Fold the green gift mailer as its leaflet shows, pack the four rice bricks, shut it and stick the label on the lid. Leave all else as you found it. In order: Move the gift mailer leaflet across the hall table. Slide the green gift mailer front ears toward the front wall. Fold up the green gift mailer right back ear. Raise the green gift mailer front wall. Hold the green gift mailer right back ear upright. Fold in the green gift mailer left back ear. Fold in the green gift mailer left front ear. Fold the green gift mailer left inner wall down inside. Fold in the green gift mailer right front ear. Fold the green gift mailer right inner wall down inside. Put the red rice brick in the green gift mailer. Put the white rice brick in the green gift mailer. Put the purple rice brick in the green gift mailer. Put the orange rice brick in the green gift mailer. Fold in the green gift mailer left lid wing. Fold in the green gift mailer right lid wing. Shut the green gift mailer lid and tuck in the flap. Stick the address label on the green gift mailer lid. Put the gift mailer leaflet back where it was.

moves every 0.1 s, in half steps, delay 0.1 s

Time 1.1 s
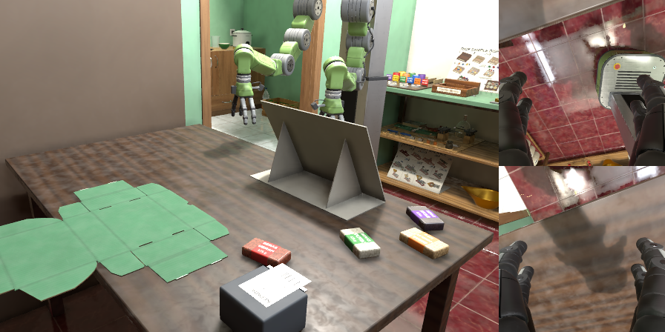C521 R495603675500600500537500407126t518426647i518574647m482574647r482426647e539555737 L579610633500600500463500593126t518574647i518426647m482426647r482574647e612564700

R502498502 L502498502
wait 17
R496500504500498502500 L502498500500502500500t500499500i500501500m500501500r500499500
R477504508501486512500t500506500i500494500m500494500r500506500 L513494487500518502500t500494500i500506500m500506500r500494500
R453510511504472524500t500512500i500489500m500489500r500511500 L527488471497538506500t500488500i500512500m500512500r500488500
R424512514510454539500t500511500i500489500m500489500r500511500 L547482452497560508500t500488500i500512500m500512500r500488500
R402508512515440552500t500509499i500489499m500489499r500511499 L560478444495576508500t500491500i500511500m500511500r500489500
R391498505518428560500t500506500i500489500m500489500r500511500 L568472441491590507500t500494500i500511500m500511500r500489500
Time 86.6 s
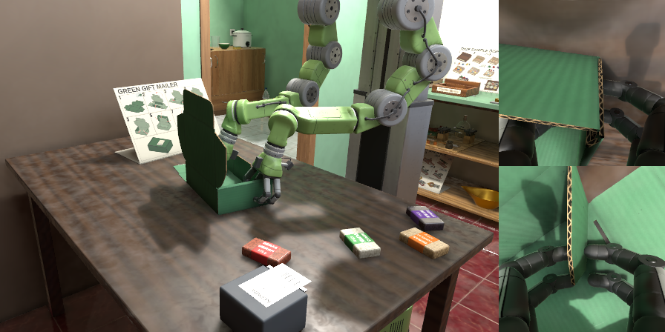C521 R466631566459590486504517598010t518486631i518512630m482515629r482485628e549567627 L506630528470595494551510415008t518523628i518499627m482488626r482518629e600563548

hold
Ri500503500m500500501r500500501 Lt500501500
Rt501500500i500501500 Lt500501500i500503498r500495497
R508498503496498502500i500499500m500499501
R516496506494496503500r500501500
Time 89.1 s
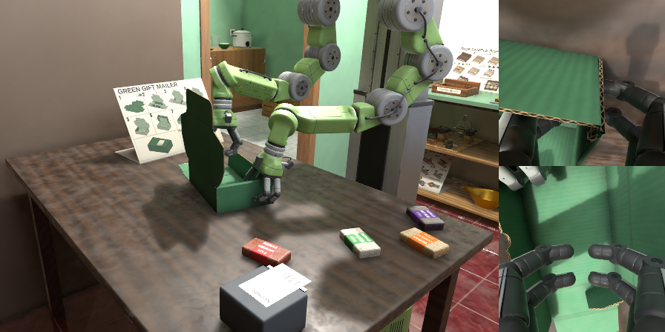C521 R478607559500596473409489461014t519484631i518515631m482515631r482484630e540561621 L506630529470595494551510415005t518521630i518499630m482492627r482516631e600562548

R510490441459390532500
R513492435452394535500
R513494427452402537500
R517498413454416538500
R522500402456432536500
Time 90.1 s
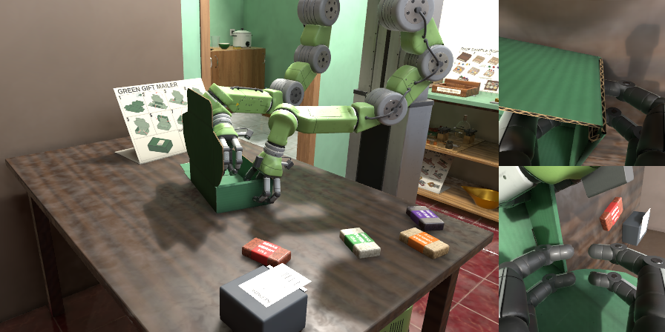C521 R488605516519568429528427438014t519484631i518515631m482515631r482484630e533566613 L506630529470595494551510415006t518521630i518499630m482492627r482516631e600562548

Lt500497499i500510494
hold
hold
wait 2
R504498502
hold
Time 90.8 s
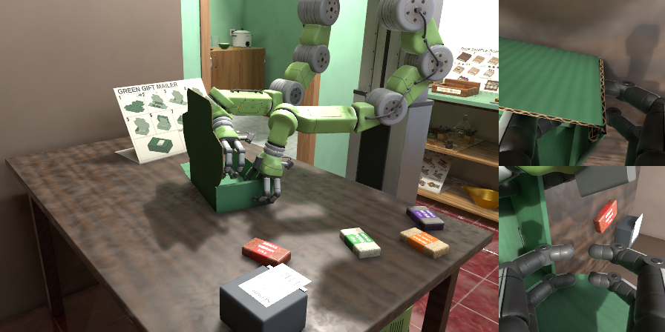C521 R488605514520566427532425441014t519484631i518515631m482515631r482484630e533566611 L506630529470595494552510415006t518521630i518500630m482492627r482516631e600562548

hold
R502498500
hold
Re500486500 Le500488500
R500508504500506500500
R495526506500516500500
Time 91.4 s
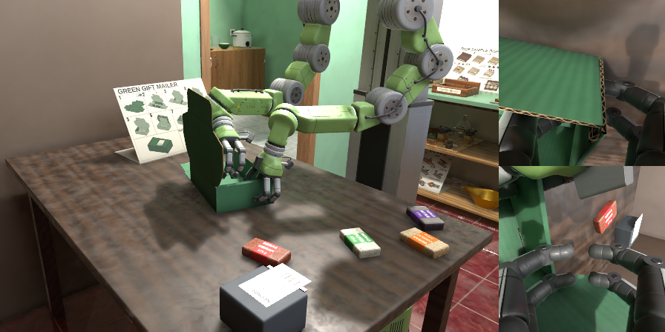C521 R489604514520566427531425441014t519484631i518515631m482515631r482484630e533565612 L506630529471595494552510415006t518521630i518500630m482492627r482516631e600561548

R497540508500516500500
R495532508500510502500
R497528508 Li500511493r500492496
R499534508
R501538508t500495504
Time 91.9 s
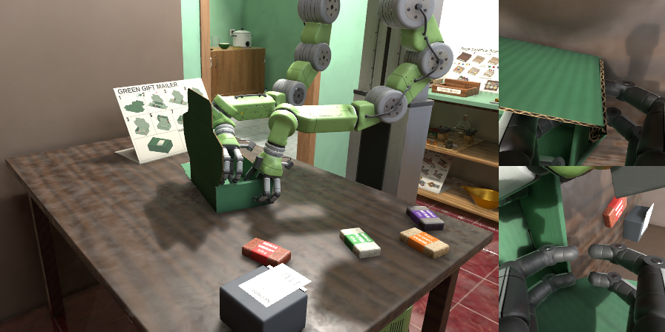C521 R487612516513566426526426439008t519491625i518515631m482515631r482484630e535566614 L506630529470595494551510415006t518521630i518500630m482492627r482516631e600560548

R501540506t499492507
R503536506t499488510r500499502
R504532504t499483513r500497503
Rt499479515r500496504
Rt500475516r500494505
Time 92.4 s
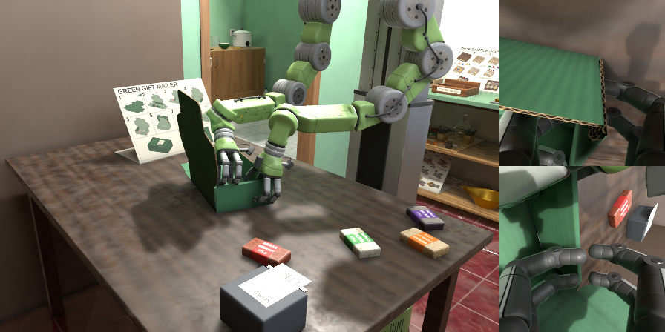C521 R486614516513565425526425439002t518497621i518515631m482515631r482488628e535567614 L506630529470595494551510415005t518521630i518500630m482492627r482516631e599560547

Rt500473516
Rt500469517r500493505 Li500511491
Rt500467517r500493505
Rt500465517r500493505
Rt500465517r500494505
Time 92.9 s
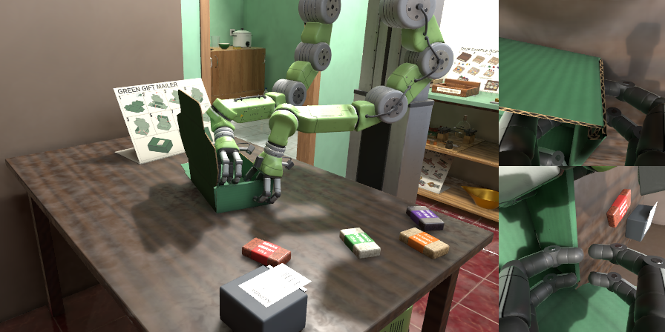C521 R486613516513565425526425439005t518494623i518515631m482515631r482485630e535567614 L506630529470595494551510415005t518521630i518500630m482492627r482515631e599560547

Rt499464516
Rt499464516
R504538502500500504500t499464515
R504540504499502510500r500496504
R504540504497504514500
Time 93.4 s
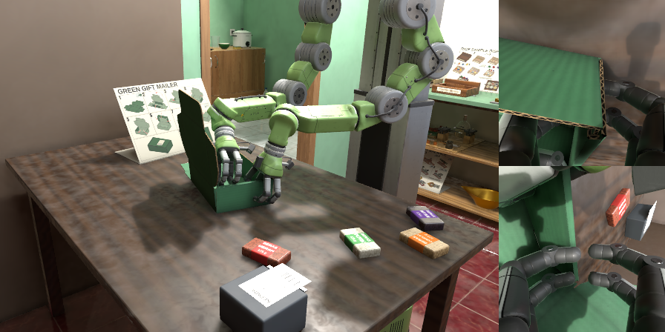C521 R486613516511565425526425439007t518492624i518515631m482515631r482484631e535567614 L506630529470595493551510415005t518521630i518500631m482492627r482515631e599560547

R504540504497504514500
R504540504497504510500r500497502
Rt499464516r500498501 Lm500499500
R502542502r500501499
R502542502502498504500r500504497 Lm500501499
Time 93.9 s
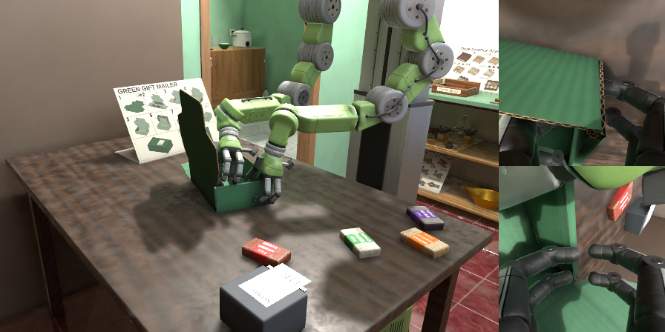C521 R486613516504564423528425440007t518492624i518515631m482515631r482481634e539569617 L506630529470595493551510415005t518521630i518500631m482491627r482515631e599561548

hold
L498498500500502500500
Rr500501499
Rt500464517
L496502498
Lt500498499m500500501
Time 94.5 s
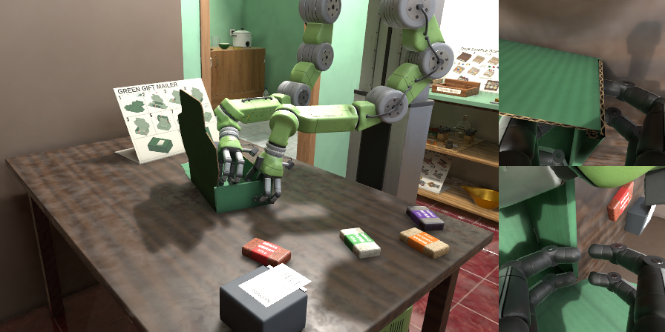C521 R486613516503564423529426440007t518492623i518515631m482515631r482484631e539569617 L506630529470595494551510414005t518521630i518500631m482492627r482516631e600561548

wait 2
Lm500501500r500493497
Rt499464517 L496504498t500498500m500501499
hold
Lm500500499
hold
R502534502502498500500 Li500508494r500495498
R502514500502496496500 Lt500499500i500502499r500499500
R502492498505494492500 Lt500501500i500499500r500501500
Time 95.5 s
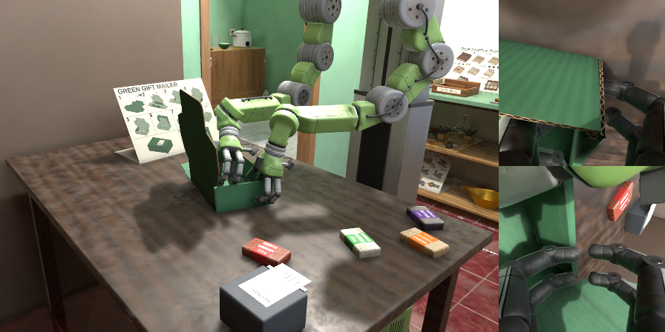C521 R486612516504564423528426439008t518490625i518515631m482515631r482484631e539568617 L506630529470595493551510415006t518521630i518499630m482492627r482515631e599561547

R502474496505492490500 Lt500502500i500499500m500499500r500502500
R500470496503492490500t500472510 Lt500503500i500498500m500497501r500503500
R499472494t500504499 Lt500503500i500497500m500496501r500503500
Rt501523493 Lt500505500i500490500m500491502r500507500
Rt500525491 L504496502t500501500i500485500m500491502r500505500
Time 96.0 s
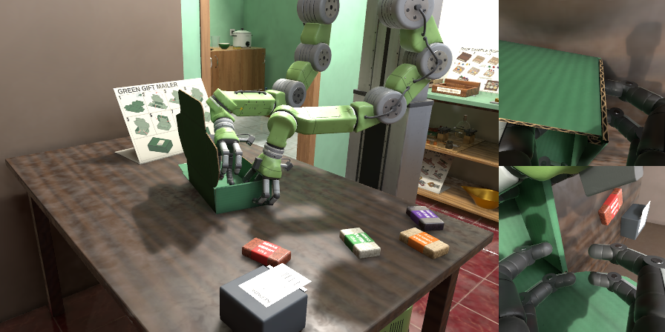C521 R487607515513566426526426438030t518468638i518515631m482515631r482484631e536566614 L505631528470595494551510414014t518525630i518495631m482487628r482520631e599561547

R504496502t500516493 Lt500498500i500484500m500492502r500502500
Rt500507496 Lt500495501r500499500
Lm500497501
Lt500498500
Lt500499500
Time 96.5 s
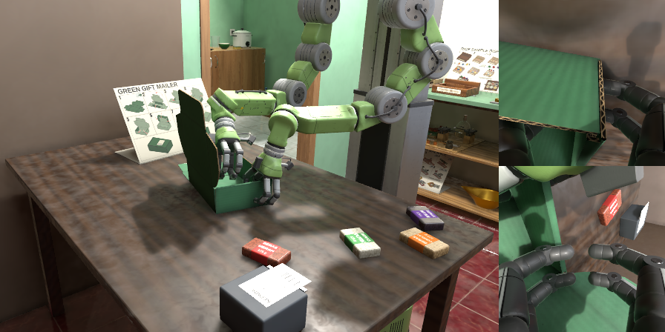C521 R487606516512566426526425439014t518485631i518515631m482515631r482484631e536566614 L506630528470595494551510414027t518522631i518479631m482480630r482522631e600561548

hold
Lt500499500
L504498502
L504498504
hold
hold
